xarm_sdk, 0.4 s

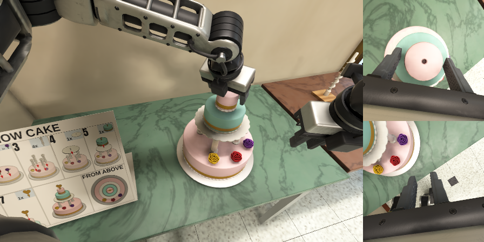R 409 -158 280, 29 5 -96, 18 -98 0, 25. L 519 19 287, 48 -15 -87, -31 -95 0, 76. Base. Head 18 46. Camera 117 25 577, 66 21 -72, 31 -95 0
right.set_servo_cartesian([408.7, -158.1, 279.9, -179.9, -17.0, 10.1])
right.set_gripper_position(193)
left.set_servo_cartesian([518.5, 19.2, 287.3, -179.7, -29.9, -18.1])
left.set_gripper_position(584)
base.move(0.0, 0.0, 0.0)
head.move(18.0, 46.2)

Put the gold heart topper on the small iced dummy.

right.set_servo_cartesian([408.3, -158.1, 279.8, -179.9, -17.0, 10.1])
left.set_servo_cartesian([516.5, 28.8, 338.1, -180.0, -29.6, -16.9])
head.move(18.0, 46.1)
